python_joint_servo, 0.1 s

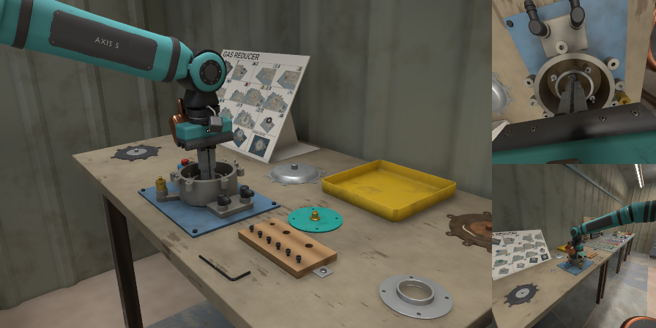R joints 9 8 103 0 70 -91, 698 -98 54, -1 0 -100, -99 13 1, 3. Base. Camera 194 -791 383, 62 70 -34, 74 -68 -5
arm.servo_j([0.151, 0.144, 1.793, -0.002, 1.220, -1.588])
arm.gripper.move(0.003)
base.move(0.000, 0.000, 0.000)

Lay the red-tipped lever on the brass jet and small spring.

arm.servo_j([0.151, 0.143, 1.794, -0.003, 1.219, -1.587])
arm.gripper.move(0.013)
